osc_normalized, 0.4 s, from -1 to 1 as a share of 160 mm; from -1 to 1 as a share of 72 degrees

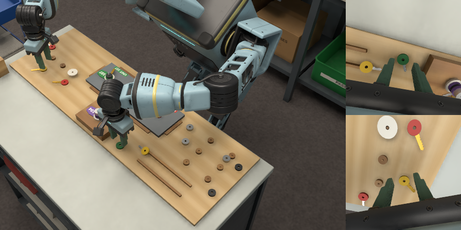R 539 -345 61, -1 2 -100, 88 48 0, 42. L 582 127 50, -1 -1 -100, 5 -100 0, 37. Base. Camera 1026 804 1097, -46 -45 -76, -70 72 0

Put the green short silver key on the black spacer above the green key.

[0.042, -0.103, -0.059, -0.003, -0.001, 0.030, 0.23, 0.000, 0.000, 0.000, 0.000, 0.000, 0.000, 0.32, 0.000, 0.000, 0.000]
